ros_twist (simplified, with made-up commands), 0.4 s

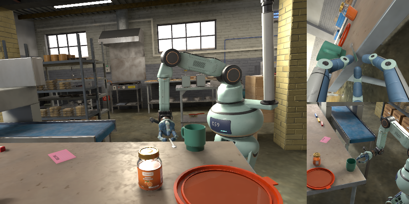R 473 -5 3, 57 80 -19, -11 -16 -98, 21, tips 0 -19 146, 16 9 147, -17 9 147. Camera 1075 708 334, -58 -80 -16, -80 60 -6

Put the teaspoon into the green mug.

twist: {linear: {x: 0.021, y: 0.034, z: -0.003}, angular: {x: 0.00, y: 0.00, z: 0.00}}
gripper: {position: 0.001}
thumb: {thumb_x: 0.000, thumb_y: 0.023, thumb_z: -0.012}
index: {index_x: -0.030, index_y: -0.015, index_z: -0.018}
middle: {middle_x: 0.029, middle_y: -0.015, middle_z: -0.017}
